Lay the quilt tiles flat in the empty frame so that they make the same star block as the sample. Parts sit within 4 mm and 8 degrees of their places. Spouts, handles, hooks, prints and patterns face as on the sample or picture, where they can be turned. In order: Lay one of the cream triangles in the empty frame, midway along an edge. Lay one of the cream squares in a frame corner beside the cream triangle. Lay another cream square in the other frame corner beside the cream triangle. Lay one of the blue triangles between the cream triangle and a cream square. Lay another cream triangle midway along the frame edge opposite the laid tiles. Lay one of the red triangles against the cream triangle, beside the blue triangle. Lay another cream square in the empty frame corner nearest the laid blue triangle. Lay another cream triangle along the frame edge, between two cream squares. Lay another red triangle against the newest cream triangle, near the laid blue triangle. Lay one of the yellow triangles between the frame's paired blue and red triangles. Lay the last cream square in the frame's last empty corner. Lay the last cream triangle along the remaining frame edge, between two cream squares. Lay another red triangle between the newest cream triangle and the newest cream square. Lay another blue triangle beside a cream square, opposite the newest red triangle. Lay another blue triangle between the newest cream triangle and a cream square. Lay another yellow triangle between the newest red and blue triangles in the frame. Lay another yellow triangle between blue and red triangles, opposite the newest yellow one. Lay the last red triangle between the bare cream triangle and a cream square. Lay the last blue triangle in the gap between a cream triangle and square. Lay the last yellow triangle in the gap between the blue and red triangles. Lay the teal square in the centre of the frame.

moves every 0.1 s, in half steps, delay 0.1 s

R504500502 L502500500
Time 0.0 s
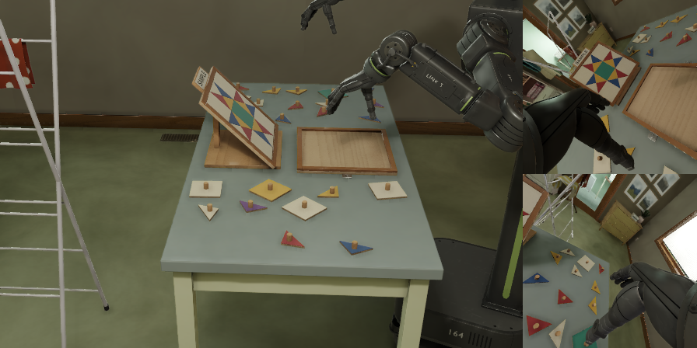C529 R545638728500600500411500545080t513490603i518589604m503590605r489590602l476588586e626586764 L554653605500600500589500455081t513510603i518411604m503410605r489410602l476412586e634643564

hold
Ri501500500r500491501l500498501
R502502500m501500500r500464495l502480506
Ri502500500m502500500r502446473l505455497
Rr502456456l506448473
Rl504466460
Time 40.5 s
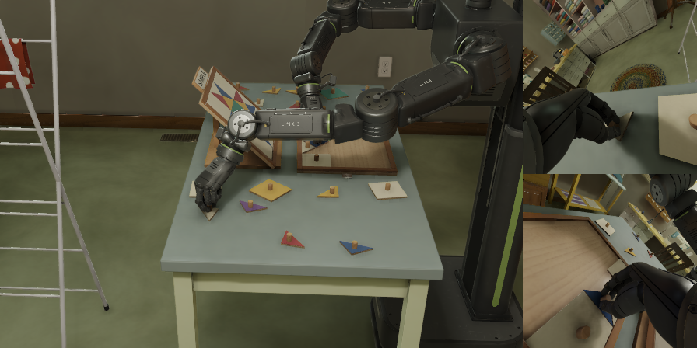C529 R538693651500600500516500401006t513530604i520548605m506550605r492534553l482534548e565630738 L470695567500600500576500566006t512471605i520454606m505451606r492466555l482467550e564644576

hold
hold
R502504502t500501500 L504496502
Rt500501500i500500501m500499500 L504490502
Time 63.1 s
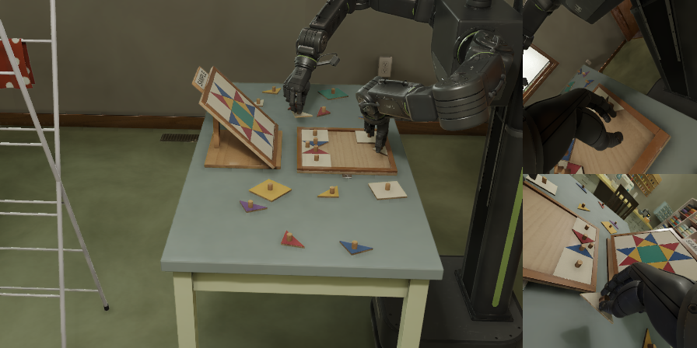C529 R531685683499600500453500412006t512529605i520548606m505547606r492534554l482533548e580619764 L576685621500600500469500405025t513479604i520442605m505442605r492466555l482467550e599621537

R625504437500440498500 L502504358498508500500
R603510449498448498500 L503510382
R582518459498458498500 L503518408498506498500
R556526473498472498500 L501522438e534514498
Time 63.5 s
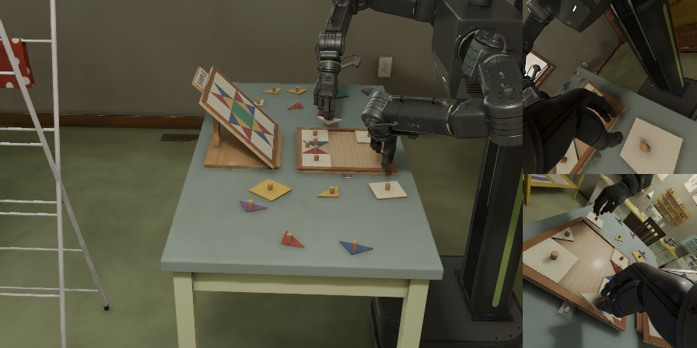C529 R551685672499600500484500401006t512529605i520548606m505547606r492534554l482533548e578620762 L577686598499600501465501406025t513479604i520442605m505442605r492466555l482467550e620625531

R534530484500482498500e488510486 L502524464
R518526492 L500520482
R508518498 L502516494
L502510498
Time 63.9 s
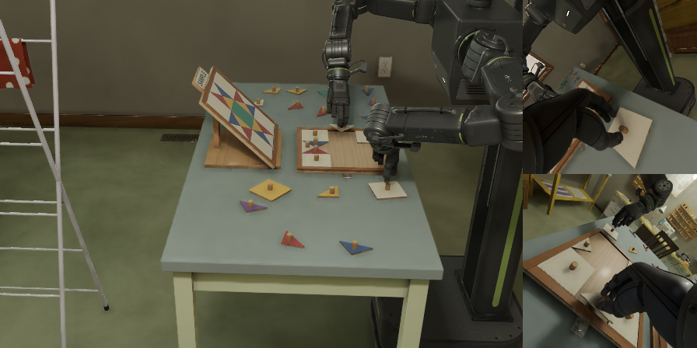C529 R558689668500600500497500400006t512529605i520548606m505547606r492534554l482533548e576622759 L576689590500600501464501407025t513479604i520442605m505442605r492466555l482467550e624626531

hold
hold
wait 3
R502504502 L500500504
hold
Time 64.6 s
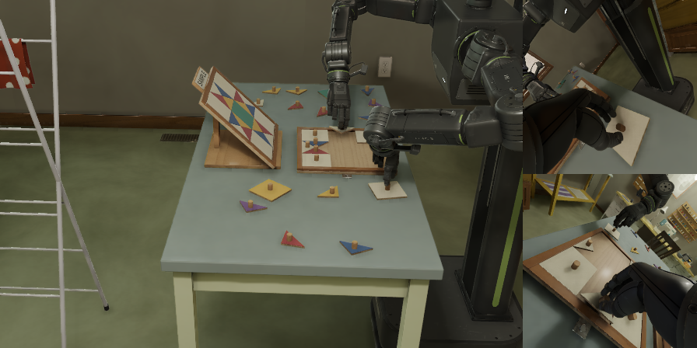C529 R558690668500600500498500400006t512529605i520548606m505547606r492534554l482533548e576622759 L577690590500600500464500407025t513479604i520442605m505442605r492466555l482467550e624626531

hold
hold
R502500502
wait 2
R502504500500498500500
R500508498500494500500
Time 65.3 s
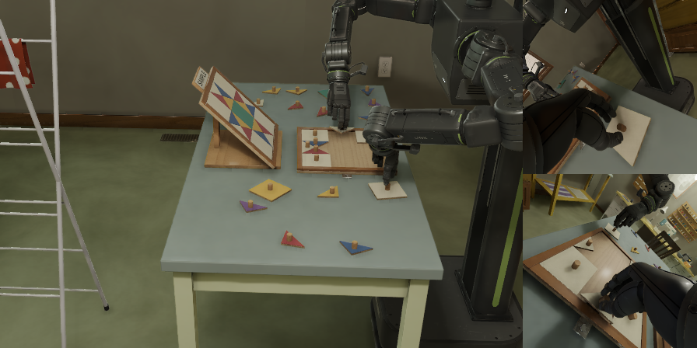C529 R558690669500600500498500400006t512529605i520548606m505547606r492534554l482533548e576622759 L576690590500600500464500407025t513479604i520442605m505442605r492466555l482467550e624626531

R502512498
R502514498
R502514502
R502510504
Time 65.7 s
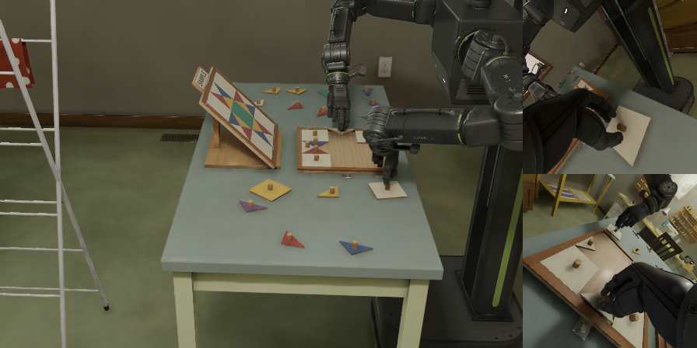C529 R558692668500600500500500400006t512529605i520548606m505547606r492534554l482533548e575624758 L576690590500600500464500407025t513479604i520442605m505442605r492466555l482467550e624626531

R502508506
hold
R502504504
R502504504
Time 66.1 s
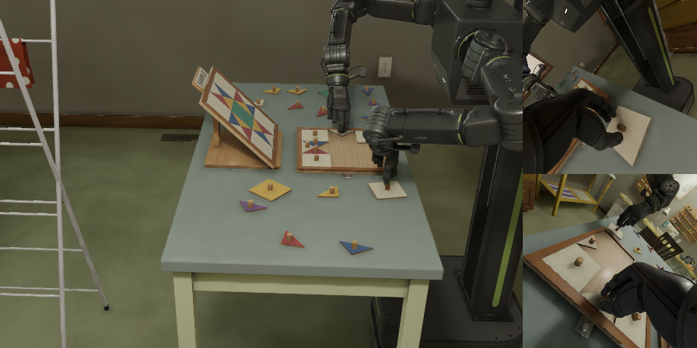C529 R558693669500600500500500400006t512529605i520548606m505547606r492534554l482533548e575624759 L576690590500600500464500407025t513479604i520442605m505442605r492466555l482467550e624626531

R502504502
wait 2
R502504502t500502500i500499500
Rt500501500i500501500m500500501
Rt500499500m500501500
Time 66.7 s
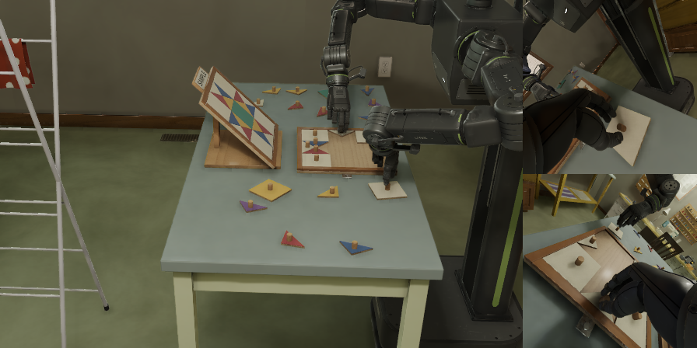C529 R558693669500600500500500400006t512529605i520549606m505547606r492534554l482533548e576624759 L576690590500600500464500407025t513479604i520442605m505442605r492466555l482467550e624626531

Rt500498500i500502500m500502500
R502500502t500497500i500502500m500503500
R502494502t500496500i500503500m500503500
R502480502t500490499i500508499m500508499r500500501l500500501
R502466504t500493499m500508499
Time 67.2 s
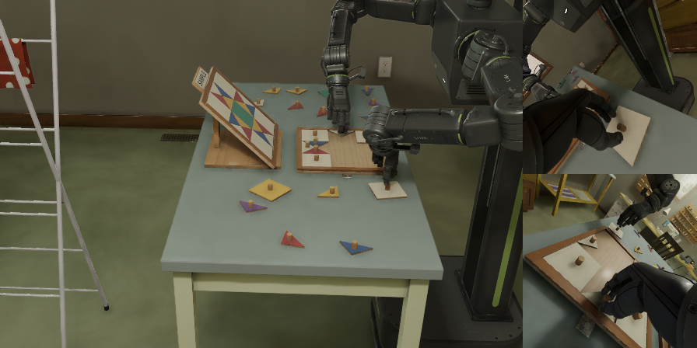C529 R558693669500600500500500400013t512526605i520552606m505551606r492534554l482533548e576624759 L576690590500600500464500407025t513479604i520442605m505442605r492466555l482467550e624626531

R498462520500506500500
R494466540500512502500t500499500r500500501l500500501
R487478570500520500500
R481490598500528500500e571492573 L502502502
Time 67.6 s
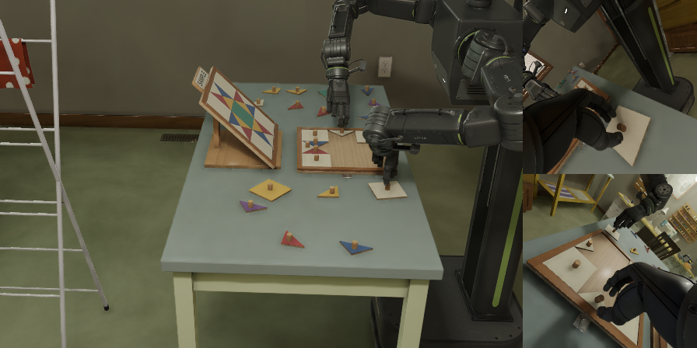C529 R558687672500600500496500400025t512520604i520558605m505558605r492534555l482533549e580621764 L576690590500600500464500407025t513479604i520442605m505442605r492466555l482467550e624626531

R477496624500534500500e589494581
R474500638500540500500e605496587
R474502640500540500500e607500577
R475504632500538500500
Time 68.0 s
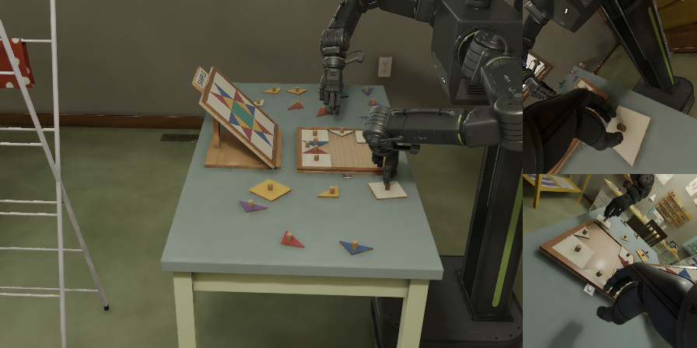C529 R554686688500600500481500402025t512520604i520558605m505558605r492534555l482533550e591621774 L576690590500600500464500407025t513479604i520442605m505442605r492466555l482467550e624626531

R481510610500534500500
R485518586500528500500
R491522556
R494524534502510500500
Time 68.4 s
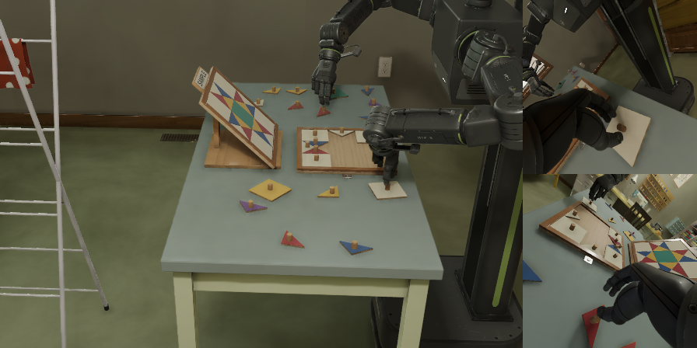C529 R550687708500600499461499408025t512520604i520558605m505558605r492534555l482533550e606623783 L576690590500600500464500407025t513479604i520442605m505442605r492466555l482467550e624626531

R498520516
R500516508
hold
R502506500
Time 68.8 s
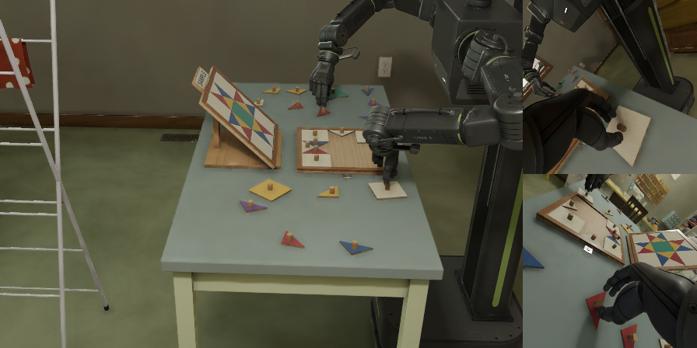C529 R550690711500600500458500409025t512520604i520558605m505558605r492534555l482533550e607623783 L576690590500600500464500407025t513479604i520442605m505442605r492466555l482467550e624626531

hold
hold
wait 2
R502510500t501504500i500498500m500498500
R500518500t501506500i500496500m500496500
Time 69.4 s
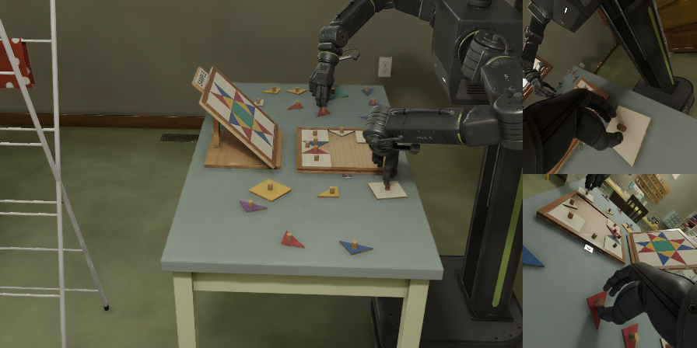C529 R550691711500600500458500409025t512520604i520558605m505558605r492534555l482533550e607624783 L576690590500600500464500407025t513479604i520442605m505442605r492466555l482467550e624626531

R500524500i500496500m500496500
R500524500t500505500i500496500m500495500
R502520500t500504500i500496500m500495500
Rt500504500i500496500m500495500
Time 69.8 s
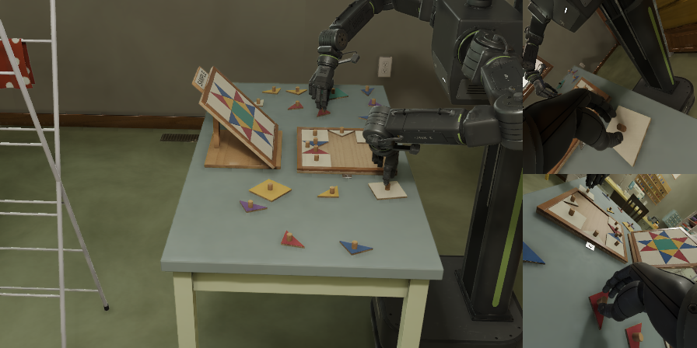C529 R550694711500600500458500409014t513527604i520554605m505553605r492534555l482533550e606625783 L576690590500600500464500407025t513479604i520442605m505442605r492466555l482467550e624626531

R502508500t500504500i500496500m500495500
Rt500504500i500495500m500495500
Rt500505500i500495500m500495500
Rt500501500i500499500m500499500
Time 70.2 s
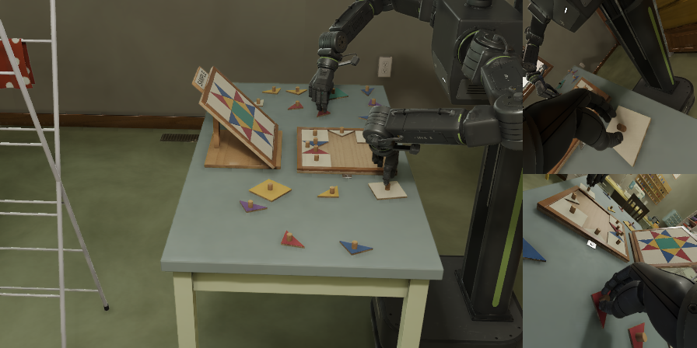C529 R550695711500600500458500409006t513530605i520549606m505548606r492534555l482533550e606625783 L576690590500600500464500407025t513479604i520442605m505442605r492466555l482467550e624626531

Rt500503499m500500499r500500499
Ri499500499l500501499
Rr500500498
hold
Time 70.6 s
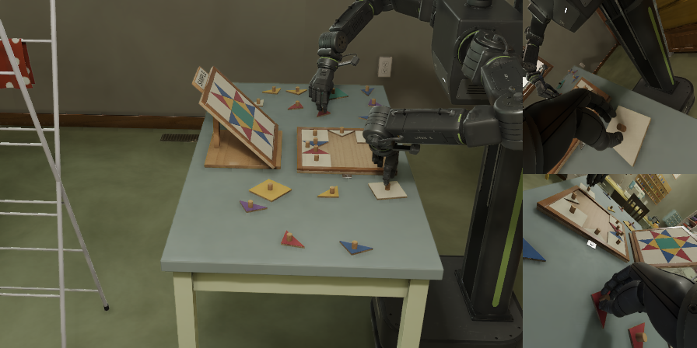C529 R550695711500600500458500409006t513530605i520549606m505548605r492534554l482533550e606625783 L576690590500600500464500407025t513479604i520442605m505442605r492466555l482467550e624626531

hold
R502498500
R502492500
R502476500
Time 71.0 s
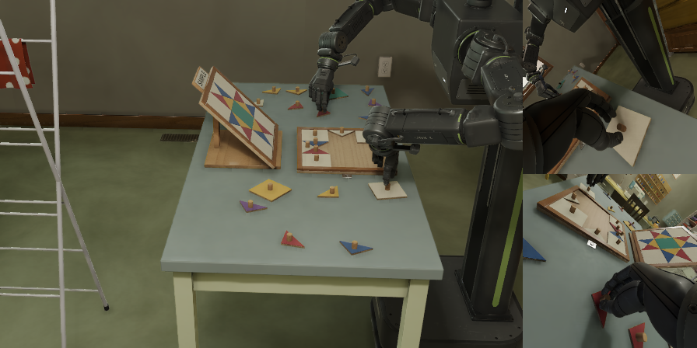C529 R550695711500600500458500409006t513530605i520550605m505548605r492534553l482534549e606625783 L576690590500600500464500407025t513479604i520442605m505442605r492466555l482467550e624626531

R502462498
R504450484
R506448464500496500500e486476494
R507460438500492500500e462476480 Le502502500
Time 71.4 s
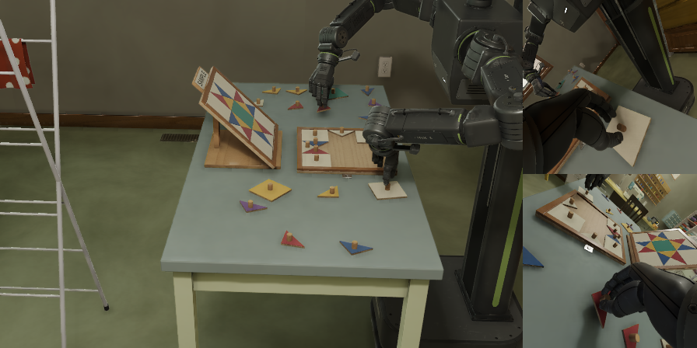C529 R550689710500600500458500409006t513530605i520550605m505548605r492534553l482534549e606623783 L576690590500600500464500407025t513479604i520442605m505442605r492466555l482467550e624626531

R507476414500488500500e436478465
R509492392500486500500
R511498376500484500500
R513500366498484502500
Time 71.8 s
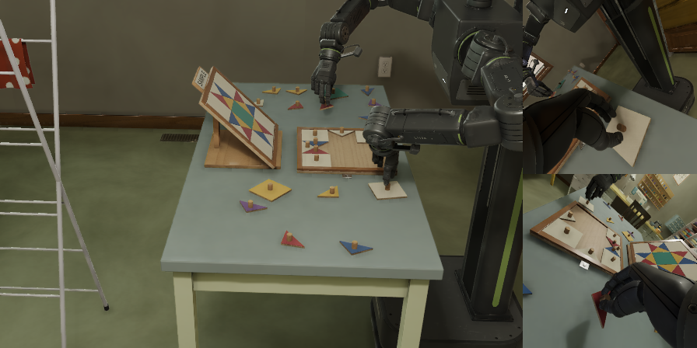C529 R550685696500600500464500407006t513530605i520550605m505548605r492534553l482534549e594620776 L576690590500600500464500407025t513479604i520442605m505442605r492466555l482467550e624627531

R514502364498484502500
R513502372498484500500e409496413
R513502382498484500500e419494413
R511508404498488500500
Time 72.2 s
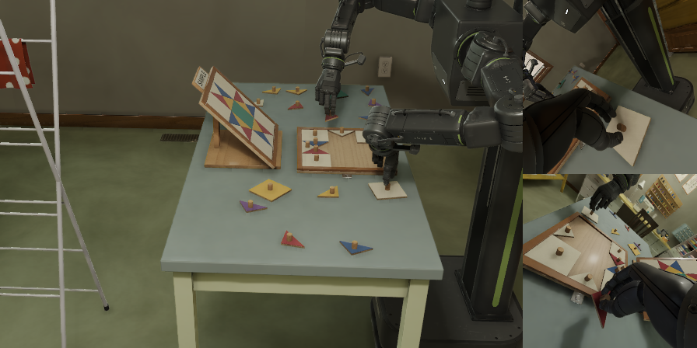C529 R552685675500600500472500404006t513530605i520550605m505548605r492534553l482534549e579619763 L576690590500600500464500407025t513479604i520442605m505442605r492466555l482467550e624627531

R509514426498490500500
R505524452
R504528472
R504526488500498502500
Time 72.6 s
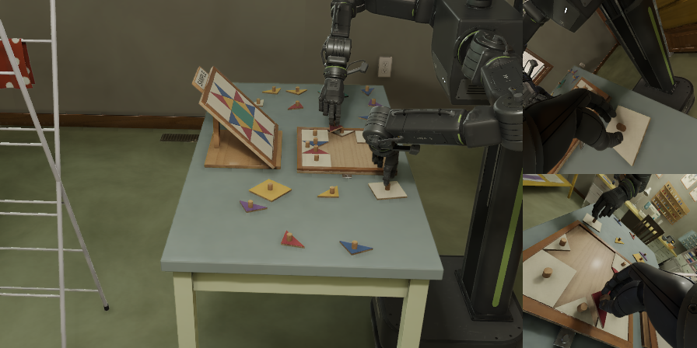C529 R553687664500600500477500403006t513530605i520550605m505548605r492534553l482534549e573621755 L576690590500600500464500407025t513479604i520442605m505442605r492466555l482467550e624626531

R502518496
R502510500
hold
hold
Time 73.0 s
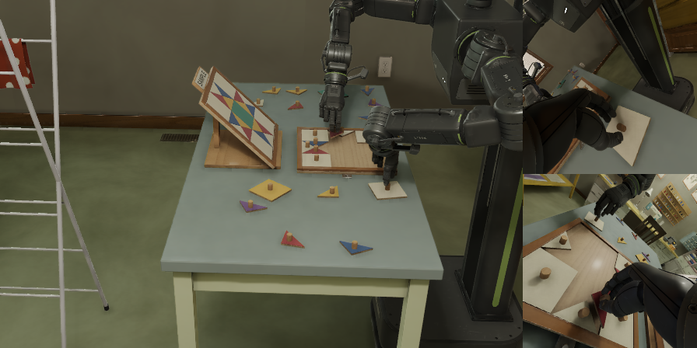C529 R553690662500600500478500402006t513530605i520550605m505548605r492534553l482534549e572622754 L576690590500600500464500407025t513479604i520442605m505442605r492466555l482467550e624626531

hold
R502508502
R502512502
R502516502
R502518502
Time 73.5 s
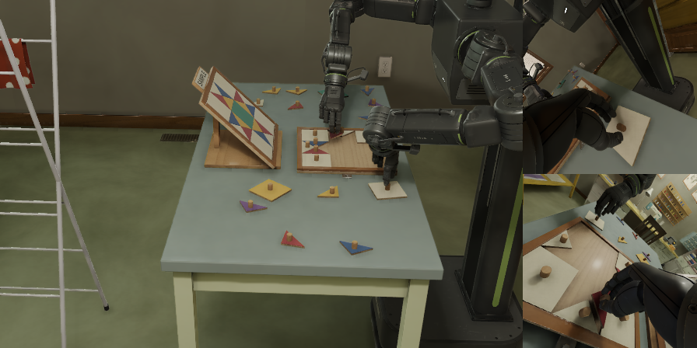C529 R553691662499600500478500402006t513530605i520550605m505548605r492534553l482534549e572623754 L576690590500600500464500407025t513479604i520442605m505442605r492466555l482467550e624626531

R502516506
R500512508
R498508510
R498506510
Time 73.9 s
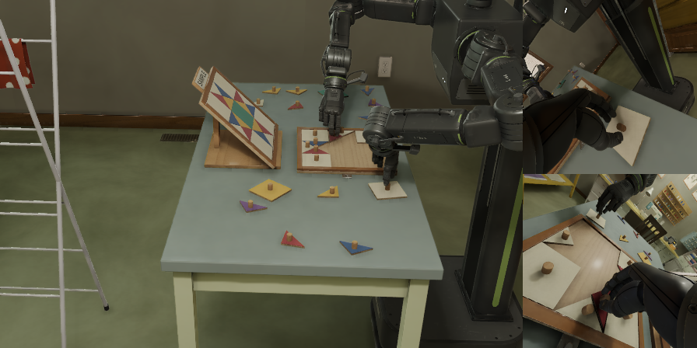C529 R553693663500600500478500402006t513530605i520550605m505548605r492534553l482534549e572624754 L576690590500600500464500407025t513479604i520442605m505442605r492466555l482467550e624626531

hold
R500504504
hold
hold
hold
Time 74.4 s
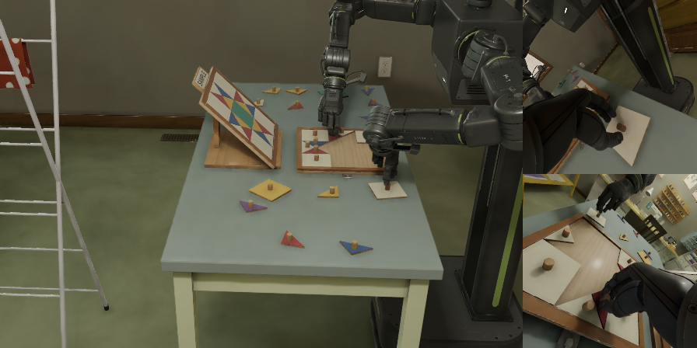C529 R552693664499600500478500402006t513530605i520550605m505548605r492534553l482534548e573624755 L576690590500600500464500407025t513479604i520442605m505442605r492466555l482467550e624626531

R502504502t500502499l500500499
Rt500501500i500499500
R502504502t500499500i500501500m500501500l500500501
Rt500498500i500502500m500502500l500500501
R502500502t500498500i500502500m500503500
R502494502t500497500i500503500m500503500
R502478502t500494500i500506500m500506500r500500501
R500466504t500492500i500506500m500507500
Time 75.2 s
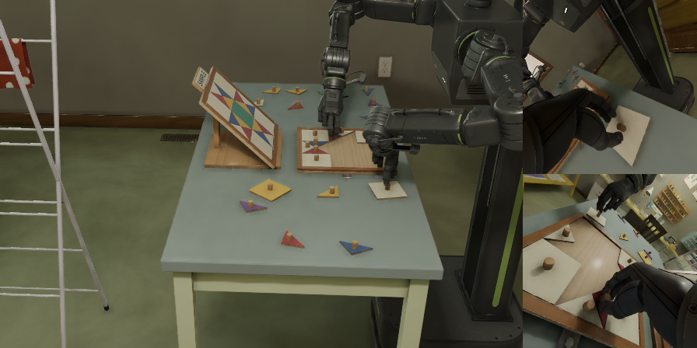C529 R552693664500600500478500402011t513528605i520552605m505551605r492534553l482533549e573625755 L576690590500600500464500407025t513479604i520442605m505442605r492466555l482467550e624626531

R488460510498502500500t500494500i500504500r500500502
R470464520498506500500l501499501
R444474537500512500500e512482516
R423488553500518500500e514488520
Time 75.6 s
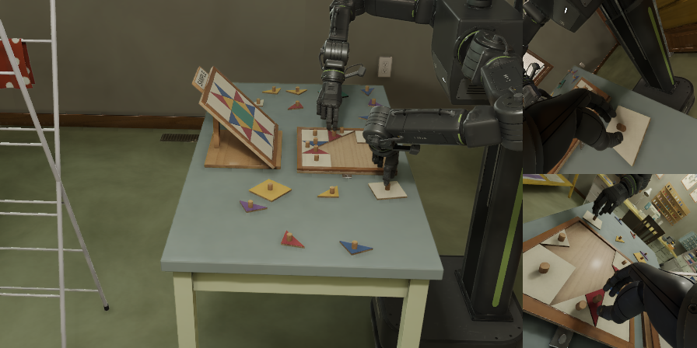C529 R550688665500600500477500403024t513521605i520558605m505557605r492534555l482533549e574622756 L576690590500600500464500407025t513479604i520442605m505442605r492466555l482467550e624626531

R403496565500522500500e514496520 Le502502500
R389500575500524500500e510502514
R381502579500526500500
R379500581500528500500
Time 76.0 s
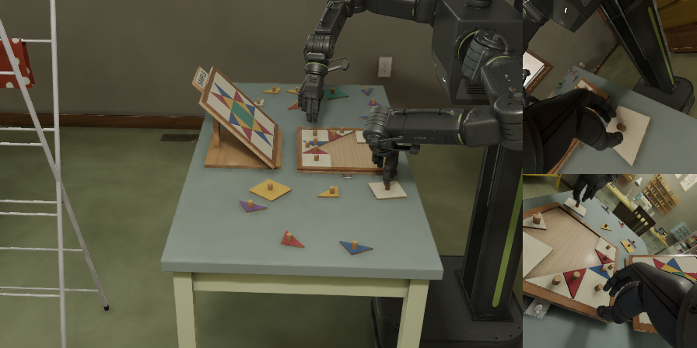C529 R534686676500600500465500406024t513521605i520558605m505558605r492534555l482533550e576621760 L576690590500600500464500407025t513479604i520442605m505442605r492466555l482467550e624626531

R377502581500528502500
R377502583500528502500
R377502583500528502500
R377502581500528502500e480516472
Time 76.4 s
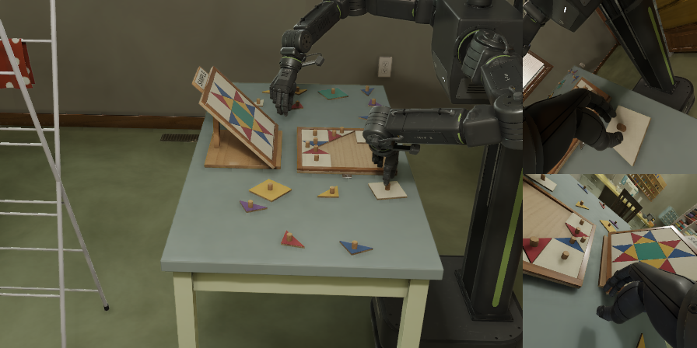C529 R514686688500600500452500412024t513521605i520558605m505558605r492534555l482533550e576625759 L576690590500600500464500407025t513479604i520442605m505442605r492466555l482467550e624626531

R385502577500528500500
R395502569500526502500
R415508557500522502500
R434516545502516502500
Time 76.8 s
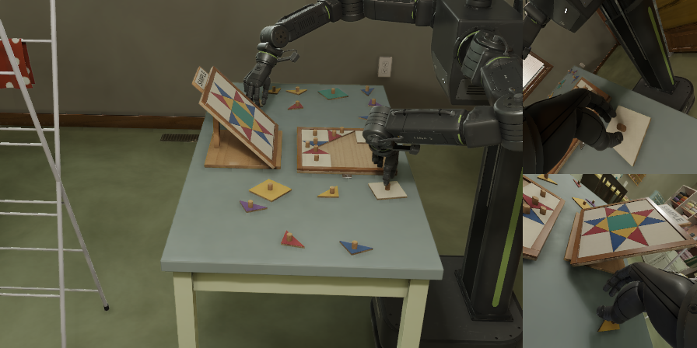C529 R496686700501600499440500420024t513521605i520558605m505558605r492534555l482533550e572628754 L576690590500600500464500407025t513479604i520442605m505442605r492466555l482467550e624627531

R456522530502512502500
R474524516
R488520508
R496516504
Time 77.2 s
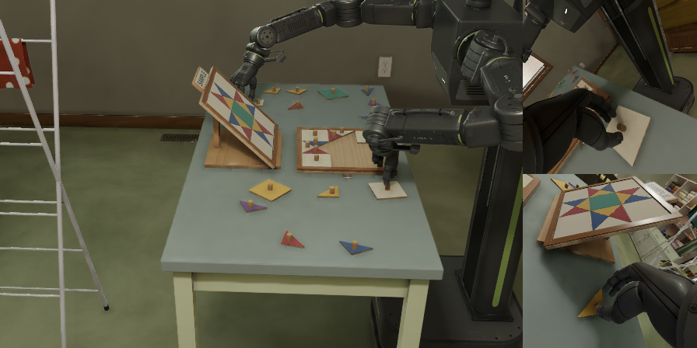C529 R489689705500600500435500424024t513521605i520558605m505558605r492534555l482533550e570630750 L576690590500600500464500407025t513479604i520442605m505442605r492466555l482467550e624627531

hold
R502506502500500500500
hold
hold
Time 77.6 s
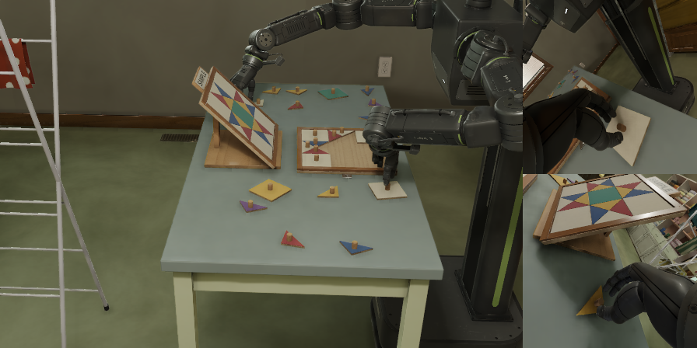C529 R488691705500600500434500424024t513521605i520558605m505558605r492534555l482533550e570631749 L576690590500600500464500407025t513479604i520442605m505442605r492466555l482467550e624627531

hold
R502510500t500507500i500495500m500495500
R502518500
R502524500i500495500
R502524500t500506500i500494500m500495500
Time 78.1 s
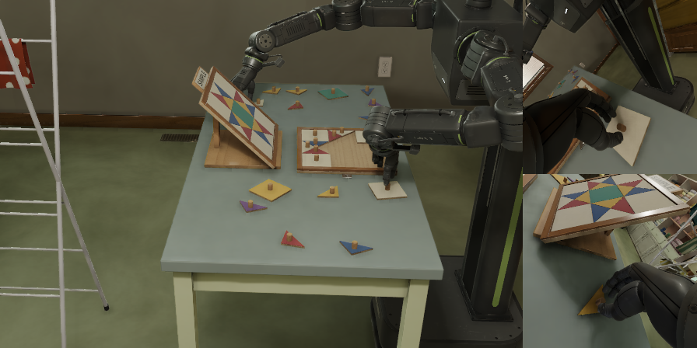C529 R488692705500600500434500424015t513526605i520554605m505554605r492534555l482533550e570632749 L576690590500600500464500407025t513479604i520442605m505442605r492466555l482467550e624627531

R502518500t500505500i500495500m500495500
R502512500t500505500i500494500
Rt500506500i500494500m500495500
Rt500504498i499498499m500499499
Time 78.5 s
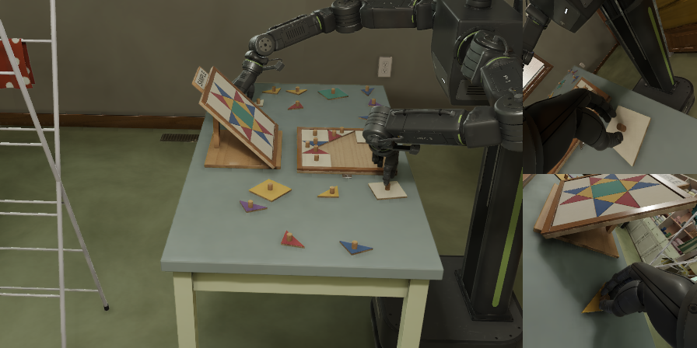C529 R488695705500600500434500424006t513530605i520549606m505549605r492534555l482533550e570634748 L576690590500600500464500407025t513479604i520442605m505442605r492466555l482467550e624627531

Rt500504498r500500499l500500499
Ri499500499
R502502502r500500498l500500498
hold
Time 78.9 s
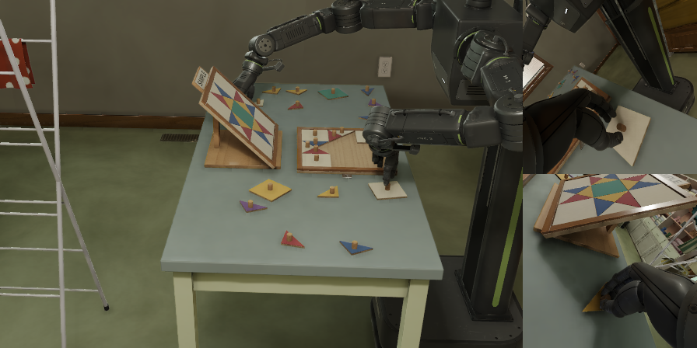C529 R488695705500600500434500424006t513531604i520549606m505550605r492534554l482533549e570634748 L576690590500600500464500407025t513479604i520442605m505442605r492466555l482467550e624627531

hold
R502498500
R502492500
R502476500
R506462500e500474508
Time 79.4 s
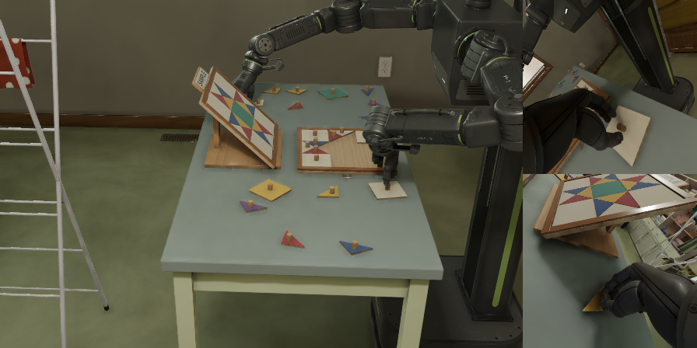C529 R488694705500600500434500425005t513531604i520549606m505550605r492534553l482533548e570633749 L576690590500600500464500407025t513479604i520442605m505442605r492466555l482467550e624627531

R522450496500494500500e510462522
R546448491500488500500
R576460479500480500500
R602476467500472500500
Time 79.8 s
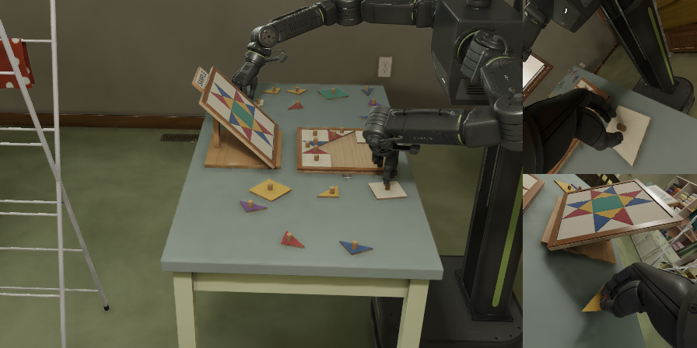C529 R493686704500600500438500421005t513531604i520549606m505550605r492534553l482533548e572628754 L576690590500600500464500407025t513479604i520442605m505442605r492466555l482467550e624626531

R623492447498464498500e535480552 Le498500502
R635498428498458498500
R637502408498456498500
R635502394500454498500
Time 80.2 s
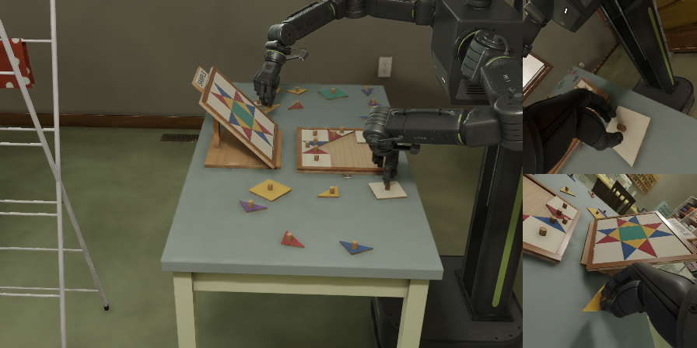C529 R510685695499600500453500412005t513531604i520549606m505550605r492534553l482533548e577625760 L576690590501600500464500407025t513479604i520442605m505442605r492466555l482467550e624627531

R625502381500452498500e484492480
R615502371500452498500e470492458
R602502361500452500500e457494438
R592502357498454500500t500502500i500498499l500501500e451500423
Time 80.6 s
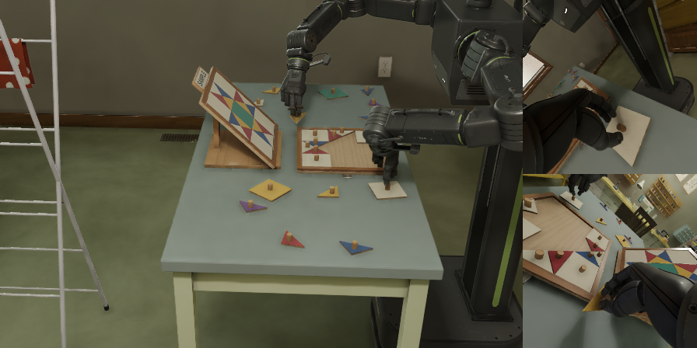C529 R531685674500600500480500402005t513531604i520549606m505550605r492534553l482533548e574623756 L576690590500600500464500407025t513479604i520442605m505442605r492466555l482467550e624627531

R580502361498456500500e449504411
R567502371498460500500
R553508391500466500500
R539514416500472500500
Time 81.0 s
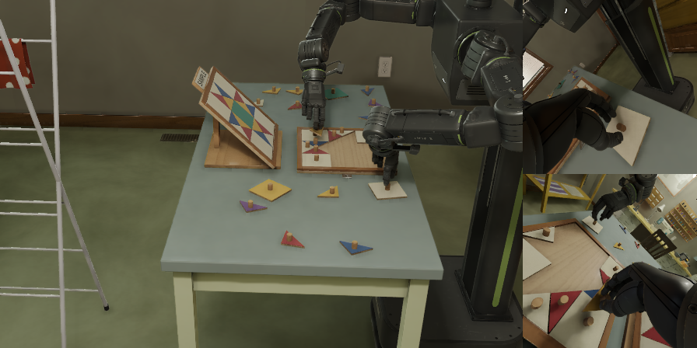C529 R541685653500600500502500400006t512531605i520548605m505550605r492534553l482534548e566624743 L576690590500600500464500407025t513479604i520442605m505442605r492466555l482467550e624627531

R525522444498480500500
R516528468
R508526484
R504520494500498500500
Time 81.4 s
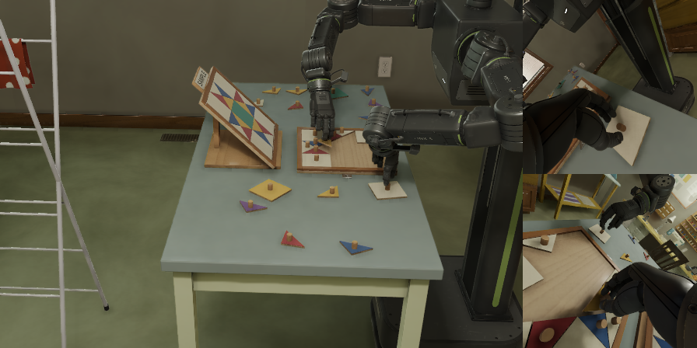C529 R544689645500600500511500401006t512531605i520548605m505550605r492534553l482534548e564628736 L576690590500600500464500407025t513479604i520442605m505442605r492466555l482467550e624627531

hold
hold
hold
hold
R502506504 L504510502t500498500i500502500m500502500
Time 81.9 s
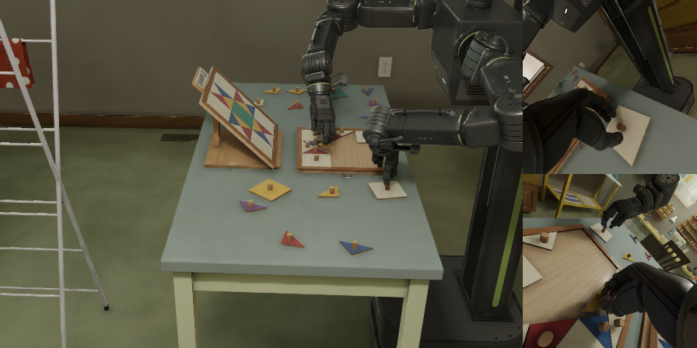C529 R544690645500600500511500401006t512531605i520548605m505550605r492534553l482534548e564629735 L576690590500600500464500407025t513479604i520442605m505442605r492466555l482467550e624627531

R502510506 L506520502t500495500i500505500m500504500
R502514506t501503499 L506526502m500504500
R502516504 L504526504t500496500i500505500m500504500
R500514502 L504520504t500497500i500505500m500504500
